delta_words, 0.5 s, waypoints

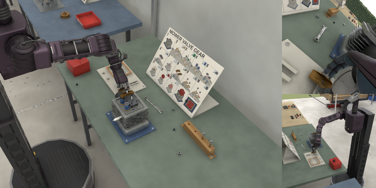R -85 1049 1113, 1 100 0, 50 0 -86, 30, tips 12 18 105, 20 60 106, 5 61 105, -8 34 55, -18 32 50. Base. Camera 1080, 1 70 71, 100 -1 0

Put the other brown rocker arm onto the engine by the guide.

R down 5 tipaway 0 close 7t500506500i500494500m500494500l500500499 B500500500
